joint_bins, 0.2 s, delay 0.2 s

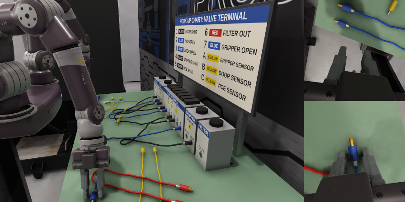R joints 26 1 74 92 -73 23 144, 286 -388 17, -5 -38 -92, -99 15 -1, 30. L joints 52 8 17 122 -1 32 -41, 245 425 163, 0 1 -100, 18 -98 -1, 30. Torso joints 736. Base. Camera 345 -841 448, 23 91 -35, 97 -25 -1

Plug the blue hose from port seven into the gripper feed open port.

128 128 127 129 129 128 127 1 128 128 128 128 128 128 128 81 128 128 128 128
